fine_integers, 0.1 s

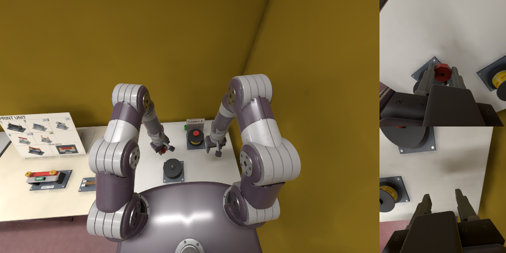R 358 -166 181, 0 0 -100, 8 -100 0, 54. L 402 126 125, 2 0 -100, 63 -77 1, 34. Base. Camera 15 -6 904, 58 -5 -82, -8 -100 0
35841,-16582,18123,31364,1293,23,5368,40206,12639,12460,29575,10536,274,3424,0,0,0

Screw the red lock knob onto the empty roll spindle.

35831,-16575,18132,31364,1294,40,5368,35170,9723,13597,29798,9745,76,2572,-12,2,-1
